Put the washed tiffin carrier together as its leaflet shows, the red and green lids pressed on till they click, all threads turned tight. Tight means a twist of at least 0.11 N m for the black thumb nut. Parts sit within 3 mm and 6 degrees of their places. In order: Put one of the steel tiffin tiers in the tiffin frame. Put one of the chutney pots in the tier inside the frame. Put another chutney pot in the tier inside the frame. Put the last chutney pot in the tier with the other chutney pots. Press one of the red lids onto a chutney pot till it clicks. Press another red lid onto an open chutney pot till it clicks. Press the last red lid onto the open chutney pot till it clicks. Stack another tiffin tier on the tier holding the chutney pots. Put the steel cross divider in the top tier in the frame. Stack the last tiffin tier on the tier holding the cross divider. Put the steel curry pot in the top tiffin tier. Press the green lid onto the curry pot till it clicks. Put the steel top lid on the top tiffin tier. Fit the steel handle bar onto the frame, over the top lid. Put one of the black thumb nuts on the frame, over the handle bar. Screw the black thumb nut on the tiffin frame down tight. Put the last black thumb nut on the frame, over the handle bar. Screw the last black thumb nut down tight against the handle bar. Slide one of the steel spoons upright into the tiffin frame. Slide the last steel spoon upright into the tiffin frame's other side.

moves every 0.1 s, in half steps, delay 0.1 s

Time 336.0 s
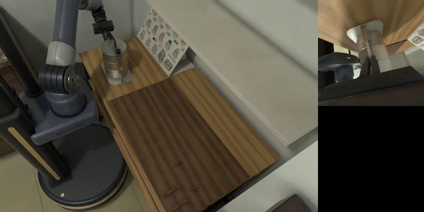C554 R444700498535558426590500544007e417612475

hold
hold
R499516498
R499532498
R501540497
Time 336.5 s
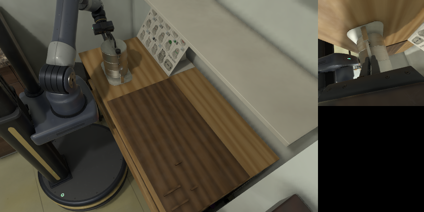C554 R444702498535558427590500544007e417613475

R501536497
R499528498
R499518498
R499510498
